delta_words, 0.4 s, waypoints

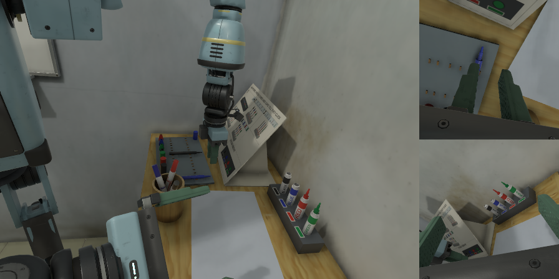R 29 259 196, 85 10 52, 34 65 -68, 110. L 50 400 598, 4 100 0, 27 -1 -96, 24. Base. Camera 503, 5 49 87, 99 -11 0

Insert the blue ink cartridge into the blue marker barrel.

R right 0 L left 20 down 39 away 7 cw 2 tipleft 5 B500500500
